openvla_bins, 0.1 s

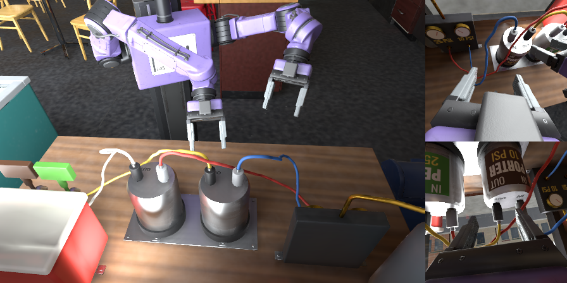R -13 11 761, 8 99 -12, 100 -8 2, 75. L 186 -90 753, -26 96 9, -90 -27 34, 75. Base. Camera 1543, -4 -73 -69

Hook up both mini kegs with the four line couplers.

128 122 131 134 126 129 203 128 128 128 128 128 128 203 128 128 128
